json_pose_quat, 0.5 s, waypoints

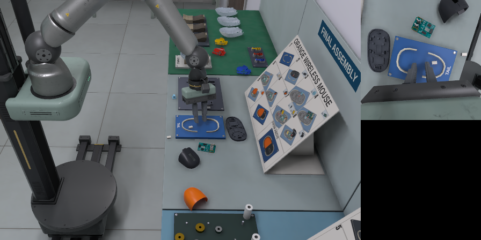R 587 -122 841, 10 -28 -95, -95 -32 0, 20. Base. Camera 494 -1045 1648, 2 75 -66, 100 0 2
{"arm": {"position": [0.587, -0.122, 0.841], "rotation": [0.088, 0.803, -0.577, 0.123], "gripper": 0.020}, "base": [0.000, 0.000, 0.000]}

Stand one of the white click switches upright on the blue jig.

{"arm": {"position": [0.553, -0.132, 0.837], "rotation": [0.110, 0.802, -0.566, 0.155]}}
